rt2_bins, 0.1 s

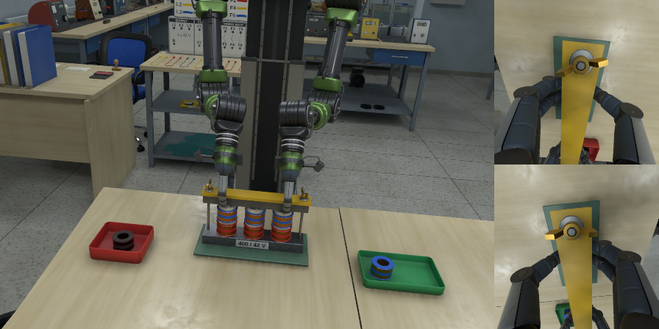R 598 -90 912, -4 0 -100, -100 0 4, 26, tips 0 -23 145, 12 20 146, -12 20 147. L 599 79 911, -4 0 -100, 100 -1 -4, 26, tips 0 23 145, 12 -20 147, -12 -20 147. Base. Camera 1636 35 1491, -91 -6 -42, -9 99 5

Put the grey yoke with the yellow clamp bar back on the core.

0 128 128 126 128 128 128 231 128 128 128 128 128 128 128 128 128 128 128 126 128 128 128 232 128 128 128 128 128 128 128 128 128 128 128 128
